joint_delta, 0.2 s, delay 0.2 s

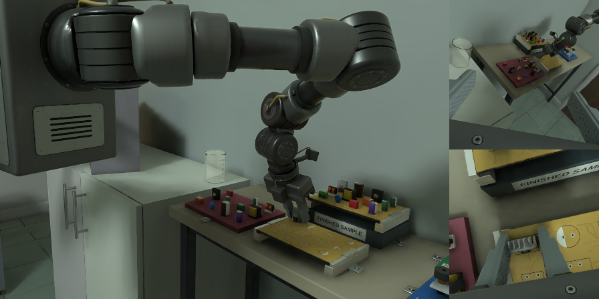R joints 95 46 -124 115 -54 -36 -14, 534 -347 46, 45 -11 -89, -23 -97 0, 33. L joints -8 65 40 135 -56 30 -87, 387 311 333, 42 -86 -28, -86 -47 17, 110. Torso joints 808. Base. Camera -278 -702 387, 79 57 -21, 59 -81 3

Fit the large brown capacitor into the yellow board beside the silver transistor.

R542496517526443542572500 L499500501499499501499500 B500500500
